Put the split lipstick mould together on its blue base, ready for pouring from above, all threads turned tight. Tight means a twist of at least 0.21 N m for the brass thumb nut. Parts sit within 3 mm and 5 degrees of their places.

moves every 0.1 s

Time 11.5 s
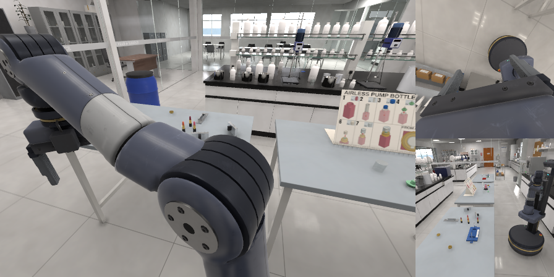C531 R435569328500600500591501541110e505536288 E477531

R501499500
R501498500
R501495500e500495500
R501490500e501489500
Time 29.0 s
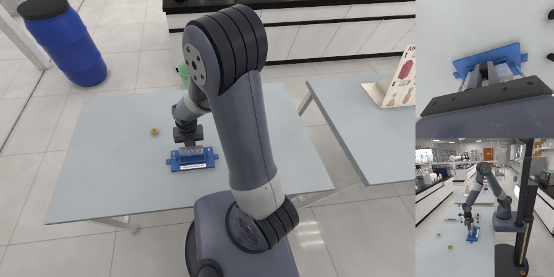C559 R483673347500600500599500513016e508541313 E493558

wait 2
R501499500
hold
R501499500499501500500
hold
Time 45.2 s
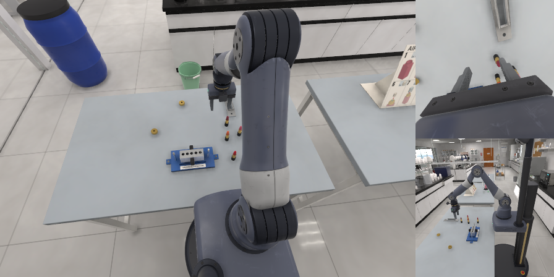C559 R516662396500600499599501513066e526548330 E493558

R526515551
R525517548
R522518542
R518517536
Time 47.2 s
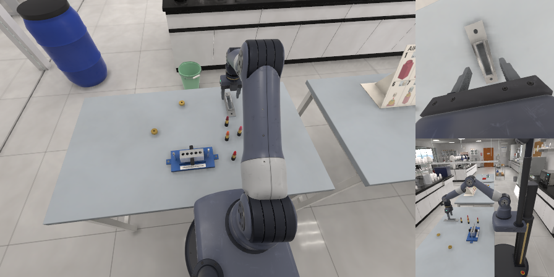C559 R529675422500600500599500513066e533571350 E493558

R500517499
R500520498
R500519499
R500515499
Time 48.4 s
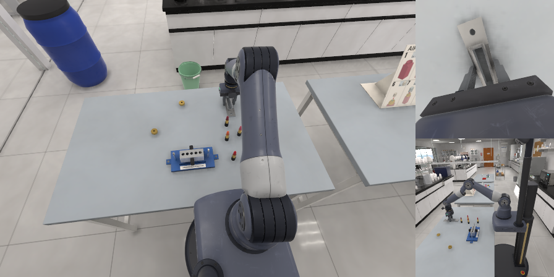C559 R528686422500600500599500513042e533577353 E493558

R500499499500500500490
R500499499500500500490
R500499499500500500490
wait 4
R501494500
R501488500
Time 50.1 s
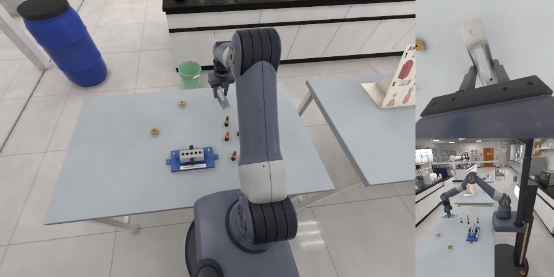C559 R512664414500600500593500536041e525561342 E493558

R450494464500474500500
R456494459499473500500
R462494455499472500500
R467495451500472501500
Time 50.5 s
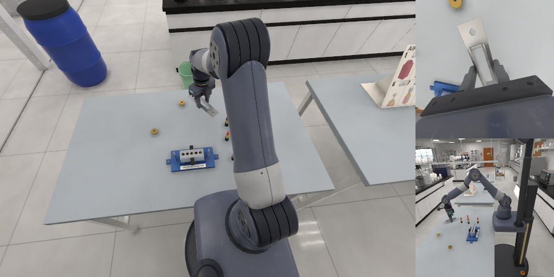C559 R492662396501600500570499571041e515552332 E493558

R472495445500471501500
R478496444499471500500
R485497441499472500500
R492498440499474500500
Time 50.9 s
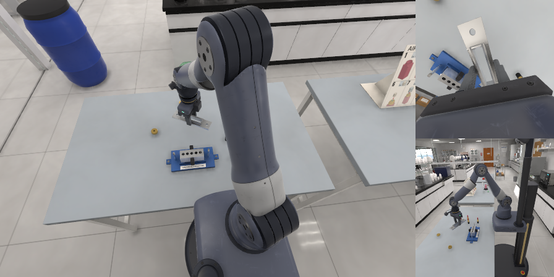C559 R482660371500600500533500594041e512542318 E493558

R499498440500475500500
R504500440500476500500
R506502449499480500500
R506503459499484500500
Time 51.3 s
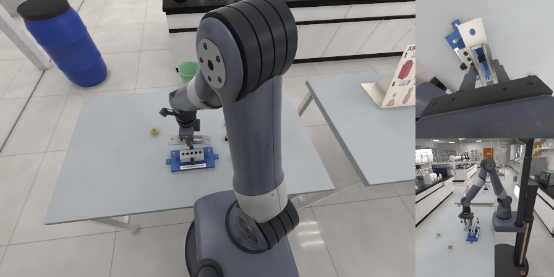C559 R483661346500600501497499600041e513535304 E493558

R505504475499490500500
R503505486499495500500
R501504495
R501502499
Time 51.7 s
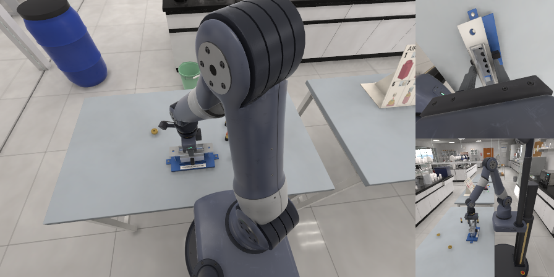C559 R484663339500600500488500599041e513534302 E493558

hold
hold
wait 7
R502499500
hold
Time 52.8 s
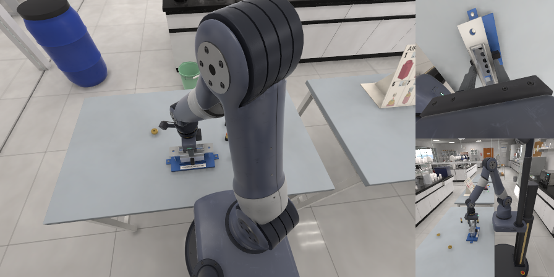C559 R484663339500600500488500599041e513534302 E493558

hold
hold
R500500500
R500501500
R501503500
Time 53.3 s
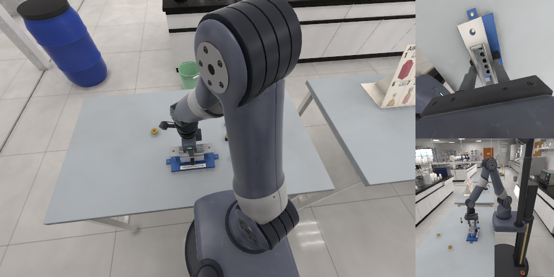C559 R484664339500600500488500599041e513534302 E493558

R501504500
R501506500
R501507500
R501509499
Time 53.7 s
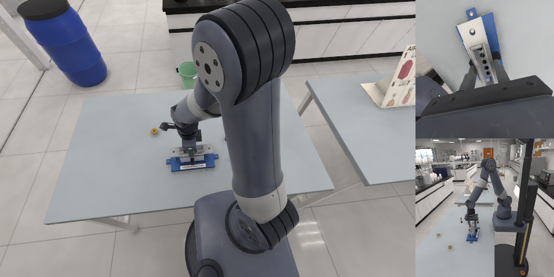C559 R484666339500600500488500599041e512535304 E493558

R501512499
R501513499500499500500
R501513499
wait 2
R501510499
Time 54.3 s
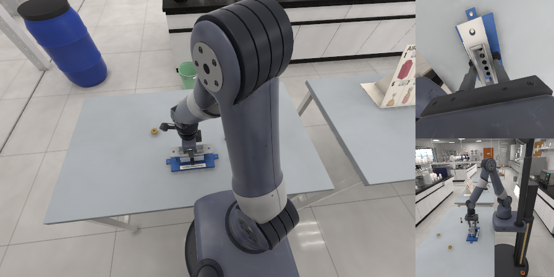C558 R484666340500600501488499599041e511535305 E493558

R501506499
R501501499
R501496499
R501492499
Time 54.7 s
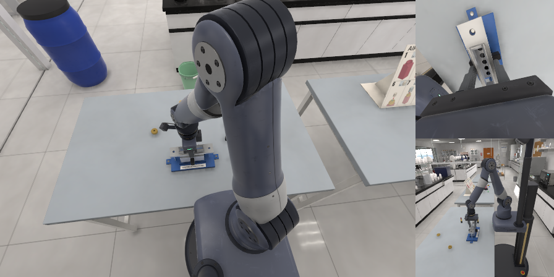C559 R484665339500600500487500599041e512535303 E493558

R500491499
hold
hold
R501499500
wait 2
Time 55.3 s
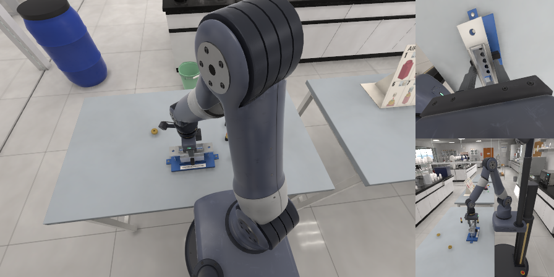C559 R484663339500600500487500599041e513534302 E493558

hold
R501500500
R501501500
R501503500
R500505500
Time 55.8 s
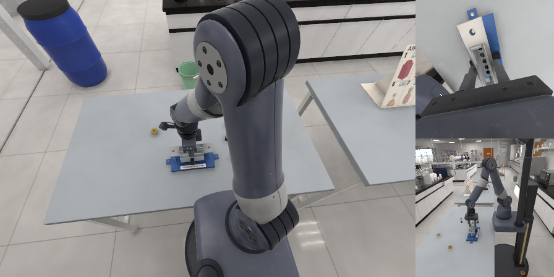C559 R484665339500600500487500599041e513534303 E493558

R500506499
R501507499
R501508499
R501507500
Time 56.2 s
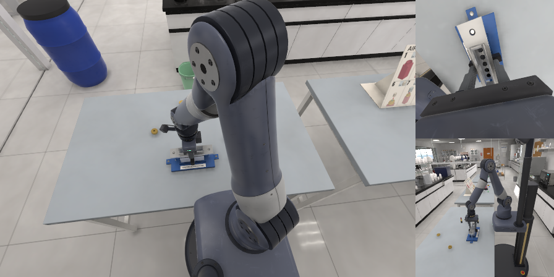C559 R484668339500600500487500599041e511536305 E493558

R501504500
R501503500
hold
hold
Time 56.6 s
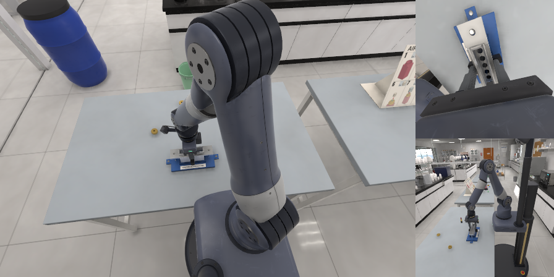C559 R484669339500600500487500599041e510537306 E493558

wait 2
R501501499
R501502499
R501503500
R501502500
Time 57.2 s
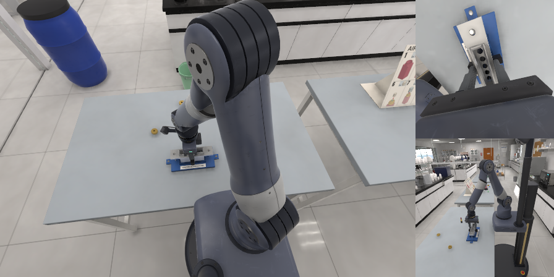C559 R484671339500600500487500599041e509537307 E493558

R501501500
R501500499
hold
hold
R501500500500500500519
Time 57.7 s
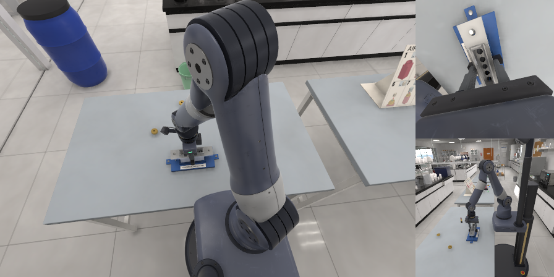C559 R484671339500600500487500599041e509538307 E493558

hold
hold
hold
hold
hold
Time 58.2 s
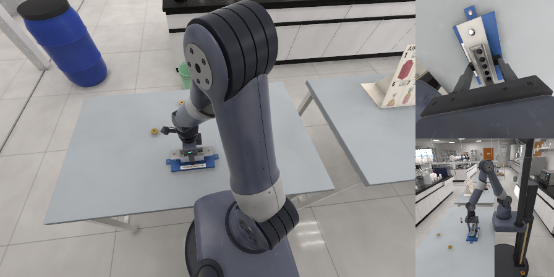C559 R484671339500600500487500599060e509538308 E493558

R501496499
R501491499500500500494
R499485501
R496480503500497500500
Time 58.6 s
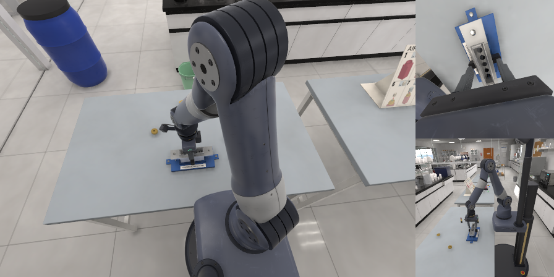C559 R484666339500600500486500599054e511536305 E493558

R489481509500492500500
R479486517500486500500
R468494526500479500500
R459503533500473500500
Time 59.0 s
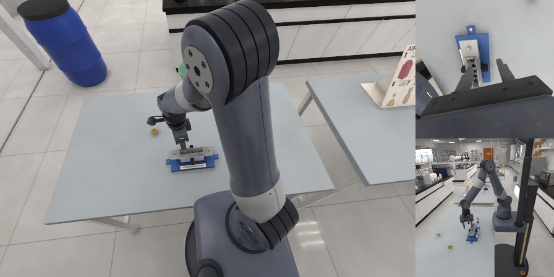C559 R472662348500600500461500592054e509537306 E493558

R454509536500470500500
R452512537500468500500
R453514537500468501500
R454515536500470501500
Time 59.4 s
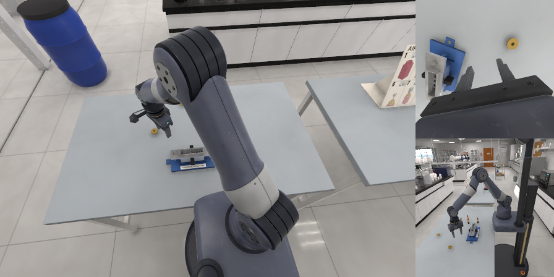C559 R451667364501600500423501564054e495550317 E493558

R460515532500473501500
R466514528500477501500
R476510520501483501500
R485506512501490501500
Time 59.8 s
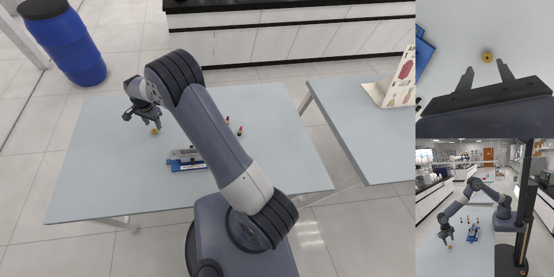C559 R437673374500600500407500537054e486564325 E493558

R494502504501496500500
hold
R501499499500500501500
R501499500
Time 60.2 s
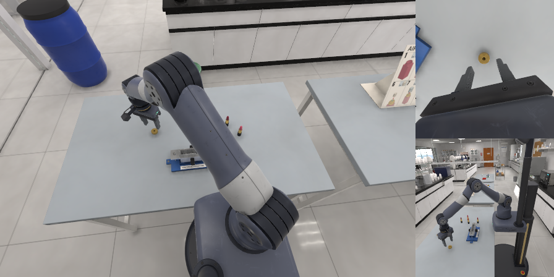C559 R436674375500600500406500535054e484566326 E493558

hold
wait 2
R501504499
R501509498
R501515497
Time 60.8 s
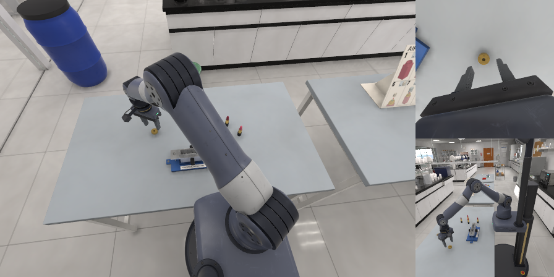C559 R436676375500600500406500535054e484567326 E493558

R501518497
R501517498
R501512498
R501506498
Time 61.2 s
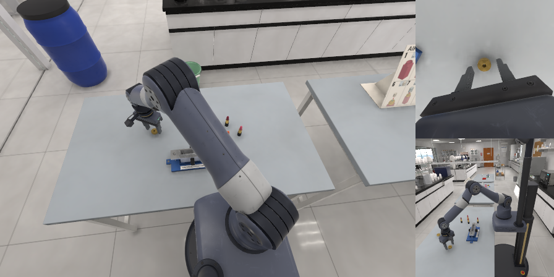C559 R436683374500600500406500535054e482571328 E493558

R501501499
hold
R501499500500500500460
R501499499500500500460
R501499499500500500460
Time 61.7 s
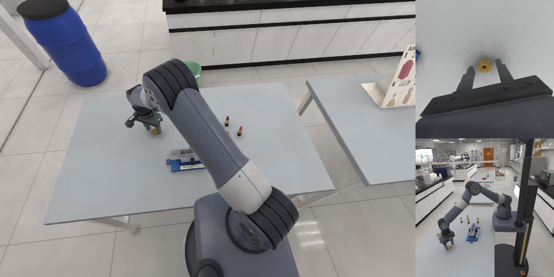C559 R436684374500600500406500535045e482571328 E493558

R501499499500500500460
R501499499500500500464
hold
hold
hold
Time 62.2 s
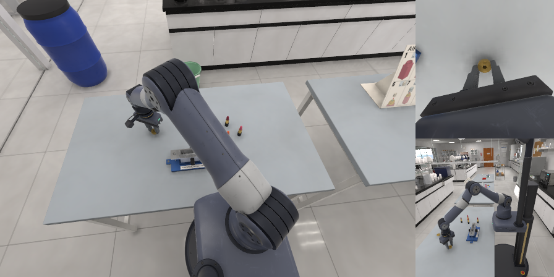C559 R436684374500600500406500535029e482571328 E493558

R503494497500498500500
R505487494500496500500
R510478488501492500500
R515470481500488500500
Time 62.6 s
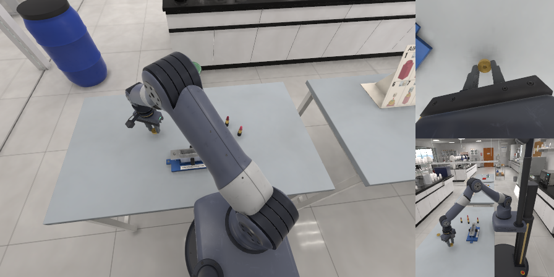C559 R439677370500600500403500526029e484566325 E493558

R520465474500483500500
R524464470500479500500
R528468466500477500500
R530473463499475499500
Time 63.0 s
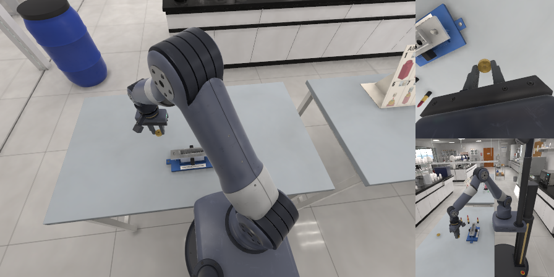C559 R450663357500600501400500494029e494549314 E493558

R532480460499473499500
R531489461499474500500
R529497464500475500500
R525503470500479500500
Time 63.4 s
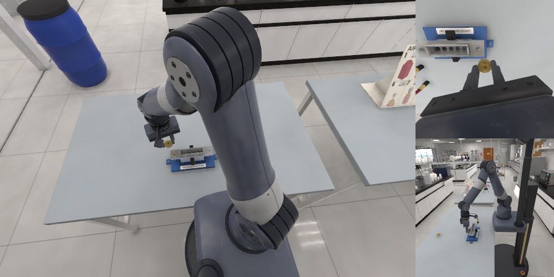C559 R463659341500600501410500457029e504538303 E493558

R517505480499486500500
R510505488499492500500
R505504494500496500500
hold
